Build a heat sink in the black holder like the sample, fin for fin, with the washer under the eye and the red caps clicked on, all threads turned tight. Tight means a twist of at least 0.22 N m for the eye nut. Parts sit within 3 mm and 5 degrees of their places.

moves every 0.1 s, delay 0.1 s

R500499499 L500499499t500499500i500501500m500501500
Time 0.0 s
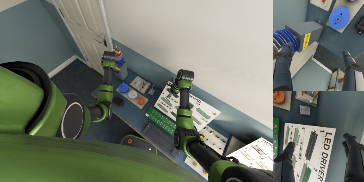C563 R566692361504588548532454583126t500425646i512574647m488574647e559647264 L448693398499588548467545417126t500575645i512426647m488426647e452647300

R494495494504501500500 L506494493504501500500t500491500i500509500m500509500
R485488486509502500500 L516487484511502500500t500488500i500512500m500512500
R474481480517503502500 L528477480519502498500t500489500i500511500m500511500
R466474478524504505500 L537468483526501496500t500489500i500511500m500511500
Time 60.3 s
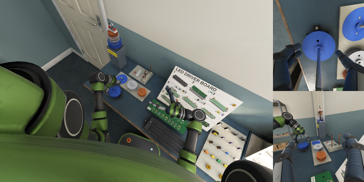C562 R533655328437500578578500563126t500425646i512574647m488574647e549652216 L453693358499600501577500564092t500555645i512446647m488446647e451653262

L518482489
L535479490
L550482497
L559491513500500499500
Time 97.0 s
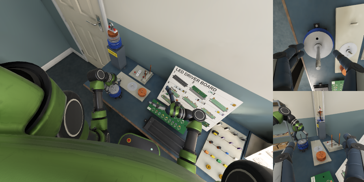C562 R533655328437500578578500563126t500425646i512574647m488574647e549652216 L456683356499600501577500564077t500548645i512454647m488454647e451653262

L557492486
L564501494
L567509502499500499500
L568513506
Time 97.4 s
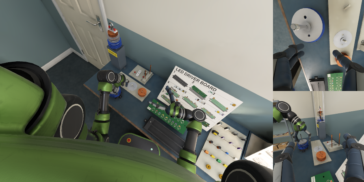C562 R533655328437500578578500563126t500425646i512574647m488574647e549652217 L472681353498600501577501564077t500548645i512454647m488454647e450653260

L568514508
L568515508
L566515508
L562517507
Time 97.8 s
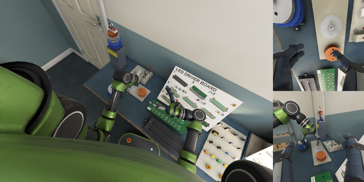C562 R533655328437500578578500563126t500425646i512574647m488574647e549652216 L493686355498600500577501564077t500548645i512454647m488454647e450653266

L550519506
L535520504500501498500
L520515502
hold
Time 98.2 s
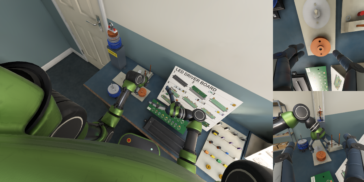C562 R533655328437500578578500563126t500425646i512574647m488574647e549652216 L508692358499600500577501564077t500548645i512454647m488454647e453653272

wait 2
L500500499
hold
L499501499t500495500i500504500m500504500
L499505498i500505500
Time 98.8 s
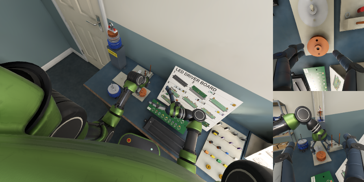C562 R533655328437500578578500563126t500425646i512574647m488574647e549652216 L510693358500600500577500563077t500548645i512454647m488454647e454653273

L499510497t500495500i500505500m500505500
L499512497t500495500i500505500m500505500
L499512498t500499500i500501500m500501500
Lt500495500i500504500m500503500
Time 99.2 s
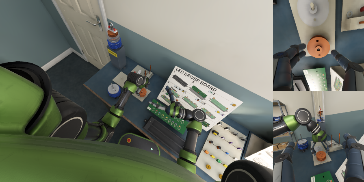C562 R533655328437500578578500563126t500425646i512574647m488574647e549652216 L509696357500600500577500563066t500542645i512459647m488459647e453653272

Lt500498500i500502500
Lt500497500i500503500
Lt500500501i500501500
Lt500500501
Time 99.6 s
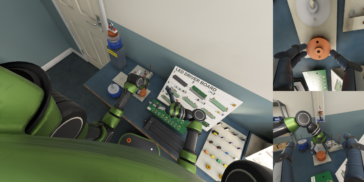C562 R533655328437500578578500563126t500425646i512574647m488574647e549652216 L509698357500600500577500563061t500539645i512461647m488461647e453653272

Lt500501500
Lt500500499
Lm500504500
Lm500512500
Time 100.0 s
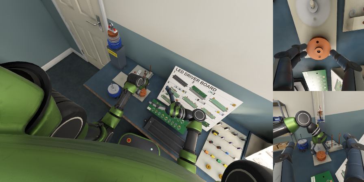C562 R533655328437500578578500563126t500425646i512574647m488574647e549652216 L509698357500600500577500563061t500540646i512462647m488462647e453653272

Lt500499500m500504500
Lt500495500i500503500m500501499
Lt500493500i500504500m500501499
hold
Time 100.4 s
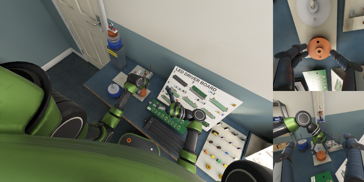C562 R533655328437500578578500563126t500425646i512574647m488574647e549652216 L509697357500600500577500563058t500539645i512462647m488465647e453653272

Lt500494499i500505499m500504499
Lt500495499i500506499m500505499
Lm500505500
Lt500495500i500505500m500505500
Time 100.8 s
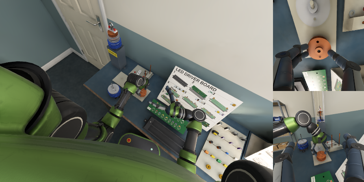C562 R533655328437500578578500563126t500425646i512574647m488574647e549652216 L509697357500600500577500563050t500533645i512466646m488467646e453653272

Lt500494500i500505500
Lt500493499i500506499m500506499
L500499499
L500488499
L499474499
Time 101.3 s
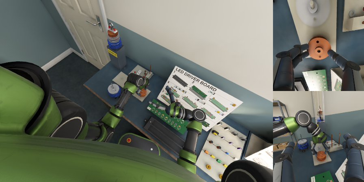C562 R533655328437500578578500563126t500425646i512574647m488574647e549652216 L509697357500600500577500563049t500533645i512467646m488467646e453653272

L496458499
L489451499
L473453499
L456460499
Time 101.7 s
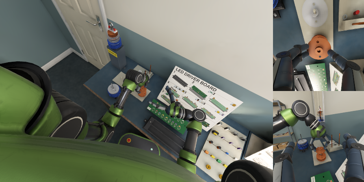C562 R533655328437500578578500563126t500425646i512574647m488574647e549652216 L508686357500600500577500563049t500533645i512467646m488467646e454653273

L443468500
L436472500
L433474500
L432474500500500501500
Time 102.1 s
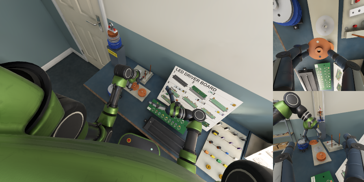C562 R533655328437500578578500563126t500425646i512574647m488574647e549652216 L491675357501600500577499563049t500533645i512467646m488467646e452653271

L432475499
L433475499
L434476499
L437478500
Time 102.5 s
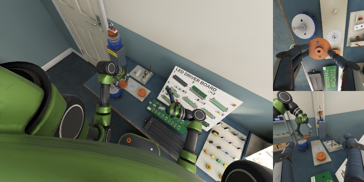C562 R533655328437500578578500563126t500425646i512574647m488574647e549652216 L471668357501600500577499563049t500533645i512467646m488467646e451653270

L448488500
L461499500
L477504499
L488504499
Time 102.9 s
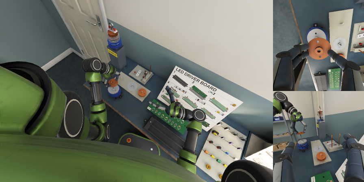C562 R533655328437500578578500563126t500425646i512574647m488574647e549652216 L456665357501600500577500563049t500533645i512467646m488467646e450653273

hold
hold
hold
L500501499
L500503499
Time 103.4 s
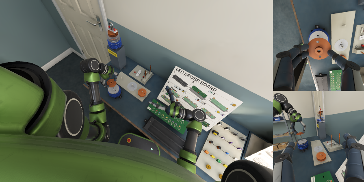C562 R533655328437500578578500563126t500425646i512574647m488574647e549652216 L454666357500600500577500563049t500533645i512467646m488467646e450653272

L500506499
L500510499
L500516499
L500522499
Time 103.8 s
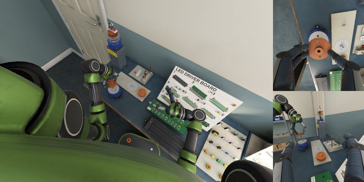C562 R533655328437500578578500563126t500425646i512574647m488574647e549652216 L454668357500600500577500563049t500533645i512467646m488467646e450653272

L500519499
hold
hold
hold
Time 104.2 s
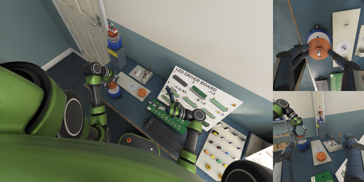C562 R533655328437500578578500563126t500425646i512574647m488574647e549652216 L454673357500600500577500563049t500533645i512467646m488467646e451653269

hold
hold
L500513499
L500526499
L500532499
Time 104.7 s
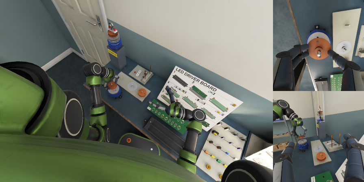C562 R533655328437500578578500563126t500425646i512574647m488574647e549652216 L454675357500600500577500563049t500533645i512467646m488467646e451653268

L500528499
L500518499
L500510499
hold
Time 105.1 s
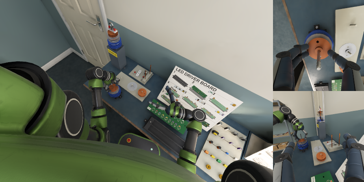C562 R533655328437500578578500563126t500425646i512574647m488574647e549652216 L454683358500600500577500563049t500533645i512467646m488467646e451653265

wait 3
Lt500498500i500502500m500502500
Lt500507500i500494500m500493500
Lt500513500i500488500m500488500
Lt500515500i500487500m500486500
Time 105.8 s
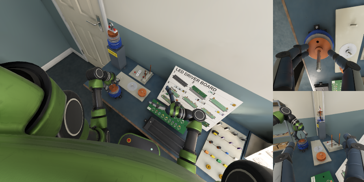C562 R533655328437500578578500563126t500425646i512574647m488574647e549652216 L454684358500600500577500563054t500536645i512465646m488464646e451653265

Lt500512500m500492500
Lt500504500
Li500499500
Lt500499500
Lt500499500
L501497498
L507490494
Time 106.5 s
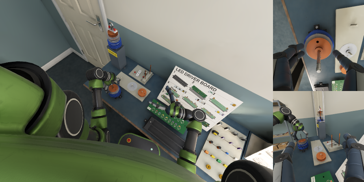C562 R533655328437500578578500563126t500425646i512574647m488574647e549652216 L454684358500600500577500563077t500548645i512454646m488454646e451653265

L516483489
L533482484
L548487483
L559499490
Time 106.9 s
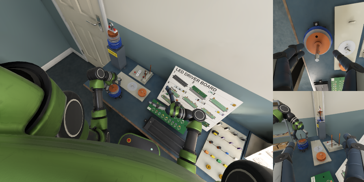C562 R533655328437500578578500563126t500425646i512574647m488574647e549652216 L458681355500600500577500563077t500548645i512454646m488454646e451653263

L564512502
L560522518
L554527532
L542529544
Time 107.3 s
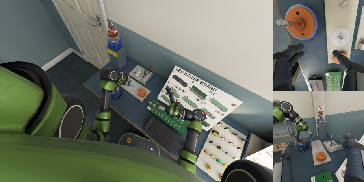C562 R533655328437500578578500563126t500425646i512574647m488574647e549652217 L476682355499600500577501563077t500548645i512454646m488454646e450653263

L532529550
L521528544501499499500
L513526532
L506519518
